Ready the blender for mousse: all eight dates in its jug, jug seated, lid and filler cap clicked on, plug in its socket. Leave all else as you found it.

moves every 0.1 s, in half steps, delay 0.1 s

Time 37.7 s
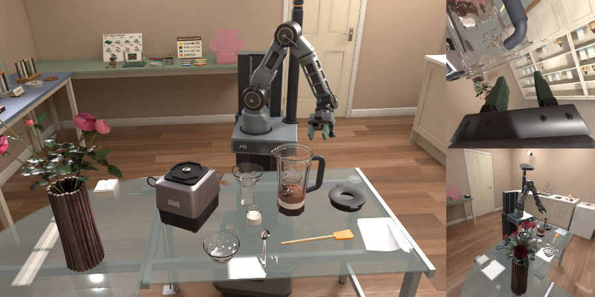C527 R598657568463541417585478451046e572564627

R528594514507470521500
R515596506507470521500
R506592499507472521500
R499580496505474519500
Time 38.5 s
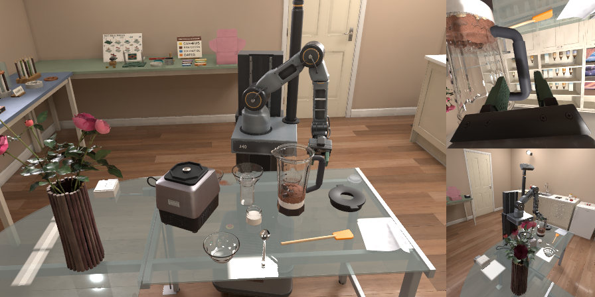C527 R603688569482540410598504482046e597584620

hold
hold
hold
hold
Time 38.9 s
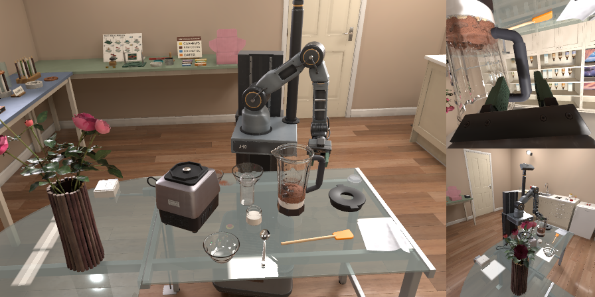C527 R603688569482540410598503482046e597585619

hold
hold
hold
hold
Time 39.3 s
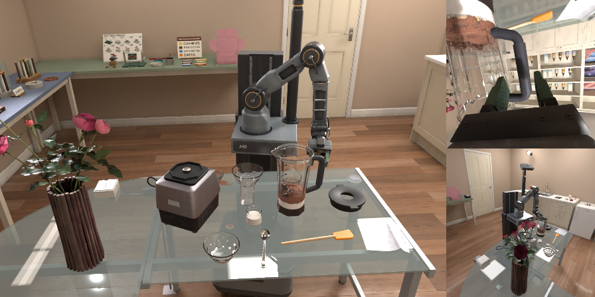C527 R603688569482540410598503482046e597585619

hold
hold
hold
hold
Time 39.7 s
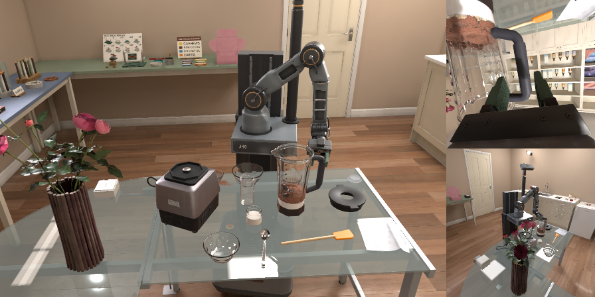C527 R603688569482540410598503482046e597585619

hold
hold
hold
hold
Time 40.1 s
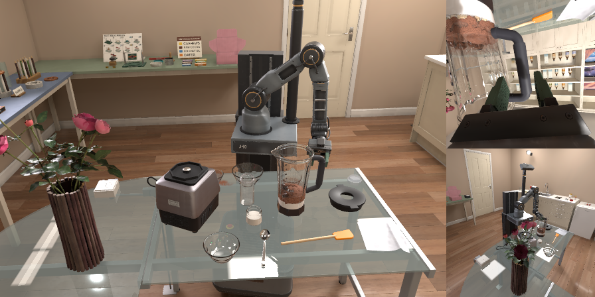C527 R603688569482540410598503482046e597585619

hold
hold
hold
hold
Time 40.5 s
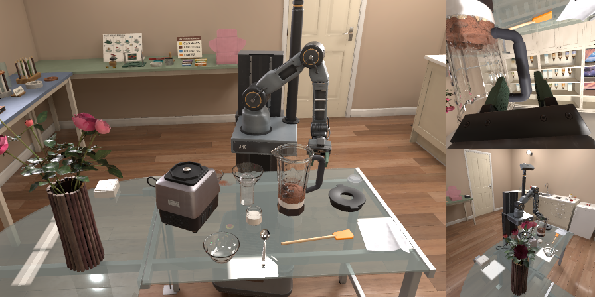C527 R603688569482540410598503482046e597585619

hold
hold
hold
hold
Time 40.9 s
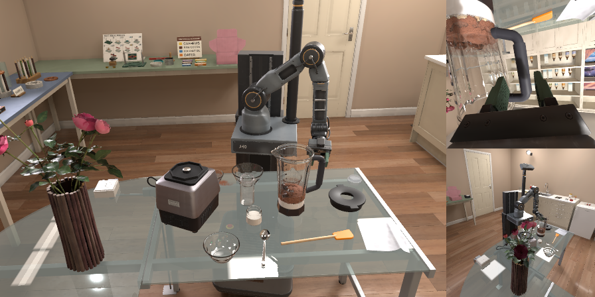C527 R603688569482540410598503482046e597585619

hold
hold
hold
hold
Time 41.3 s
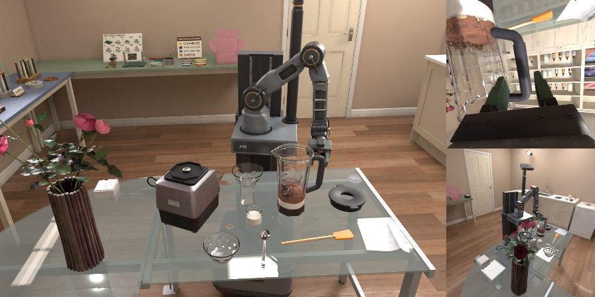C527 R603688569482540410598503482046e597585619

hold
hold
hold
hold
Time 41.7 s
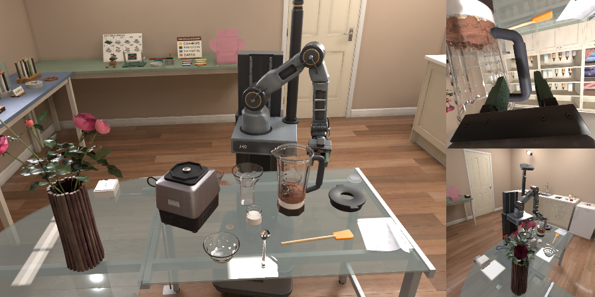C527 R603688569482540410598503482046e597585619

hold
hold
hold
hold
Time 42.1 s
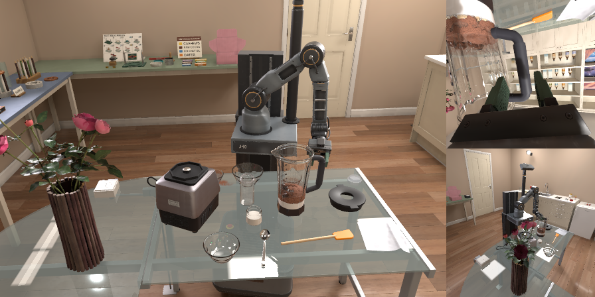C527 R603688569482540410598503482046e597585619

hold
hold
hold
hold
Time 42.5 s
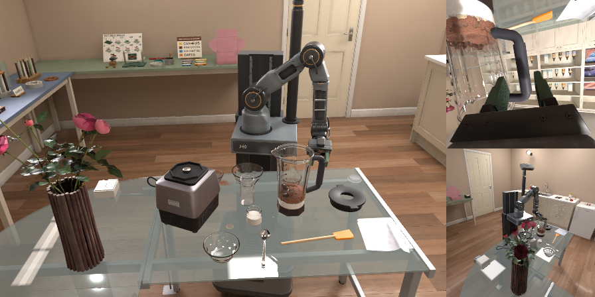C527 R603688569482540410598503482046e597585619

R499502494500500500497
R500506486
R498514472
R496518462
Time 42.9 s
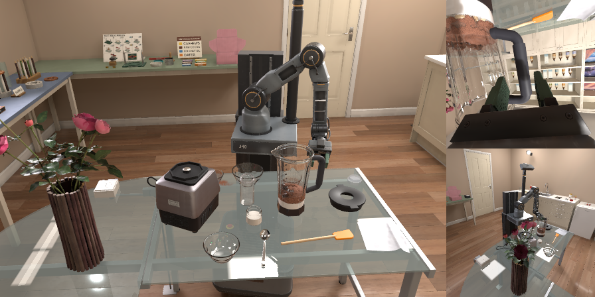C527 R603689567482540410598503482046e597585618

R495522456
R495522456
R494518460
R495514468
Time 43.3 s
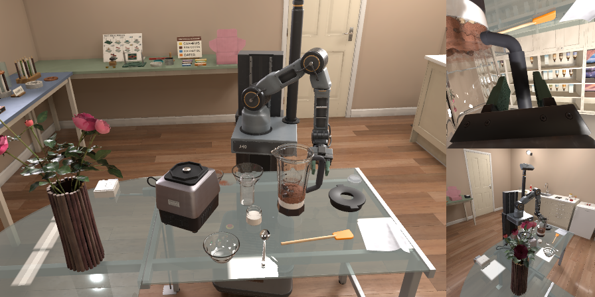C527 R601694557482540410598503481043e597590609

R497508480
R498504488
R499502496
hold
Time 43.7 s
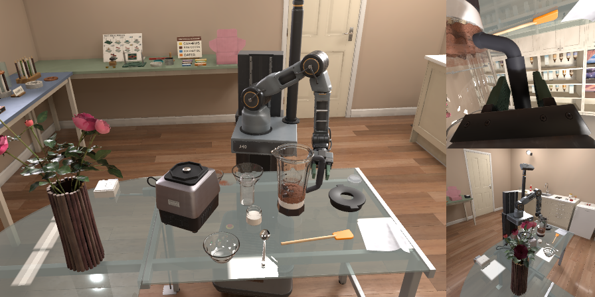C527 R601695554482540410598503482043e597592607

hold
hold
hold
R500500500500500500460
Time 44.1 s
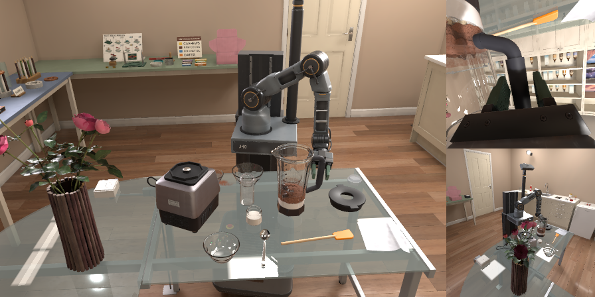C527 R601695554482540410598503482043e597592607

R500500500500500500460
R500500500500500500460
hold
R498500500500500500460
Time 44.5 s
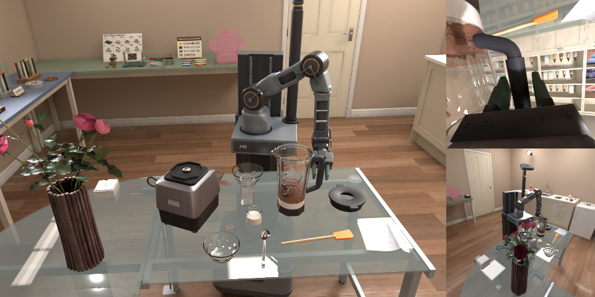C527 R601695554482540410598503482036e597592607

hold
hold
hold
hold
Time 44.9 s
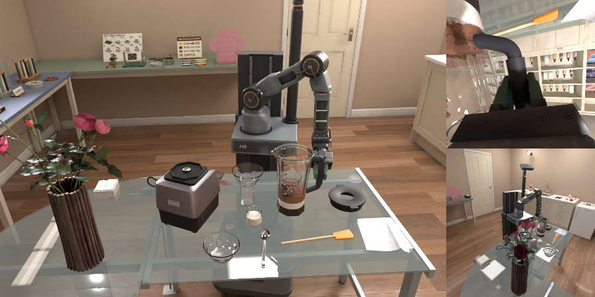C527 R601695554482540410598503482027e597592607

hold
hold
hold
hold
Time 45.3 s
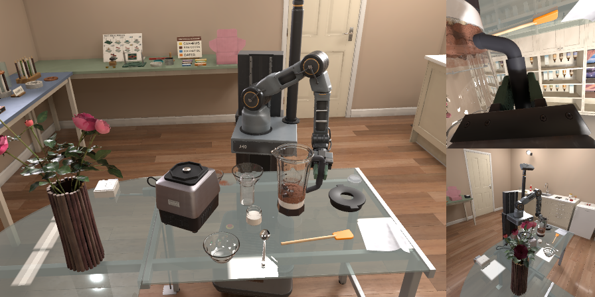C527 R601695554482540410598503482027e597592607

R500492500
R500482500
R498466498
R494450499499502506500
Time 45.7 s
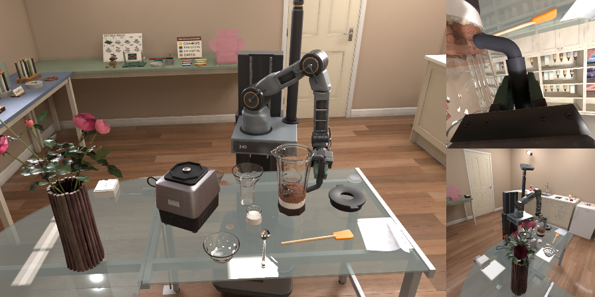C527 R601692554483541410598500482027e595589607

R483428496499504508500
R472416492499508508500
R457410486497512509500
R447414484497516509500
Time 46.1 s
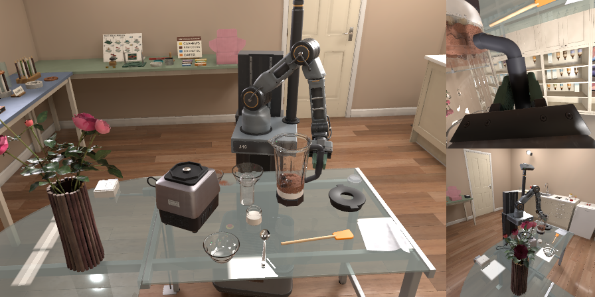C527 R597679553479542412597501477027e587579611

R440412481499518506500
R434412480499520506500
R428418479499520506500
R426426477499522506500
